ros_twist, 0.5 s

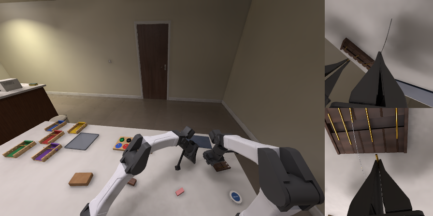R 383 -301 52, 18 9 -98, -93 -32 -20, 3. L 375 -172 39, 3 -65 -76, 74 52 -42, 0. Camera -69 5 672, 87 5 -48, 5 -100 0

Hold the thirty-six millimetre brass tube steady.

right_twist: {linear: {x: -0.070, y: 0.164, z: 0.000}, angular: {x: 0.25, y: -0.52, z: 0.26}}
right_gripper: {position: 0.002}
left_twist: {linear: {x: 0.000, y: 0.000, z: 0.000}, angular: {x: 0.00, y: 0.00, z: 0.00}}
left_gripper: {position: 0.000}
